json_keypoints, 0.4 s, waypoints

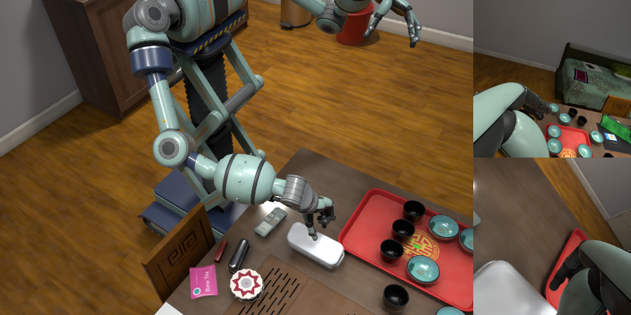R 612 -252 97, 31 -16 -94, 0 98 -17, 24, tips 15 19 124, 15 73 125, 6 44 74, -10 40 66. L 584 126 491, 18 -72 -67, -96 -29 5, 96, tips 15 12 123, 21 -106 124, 4 -106 125, -13 -107 122. Camera 901 -897 1090, -47 53 -71, 80 60 -8
{"right": {"points": [574.7, -232.0, 209.7, 612.0, -273.6, 101.2, 611.9, -229.8, 93.5], "thumb": [15.0, 19.0, 124.4], "index": [15.5, 73.4, 125.1], "middle": [6.1, 43.5, 74.1], "ring": [-9.7, 40.2, 65.8]}, "left": {"points": [561.9, 212.3, 571.5, 528.3, 109.6, 493.5, 639.1, 143.3, 487.6], "thumb": [15.0, 11.9, 123.1], "index": [21.1, -105.6, 124.2], "middle": [3.9, -106.2, 125.3], "ring": [-12.6, -106.9, 121.5]}}

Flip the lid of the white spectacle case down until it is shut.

{"right": {"points": [575.0, -219.3, 173.7, 612.3, -250.0, 61.6, 612.1, -205.8, 58.2], "thumb": [15.1, 19.6, 124.4], "index": [15.5, 74.2, 125.9], "middle": [6.0, 43.6, 73.6], "ring": [-9.8, 40.2, 65.9]}, "left": {"points": [561.9, 212.2, 571.3, 528.4, 109.4, 493.4, 639.2, 143.2, 487.5]}}
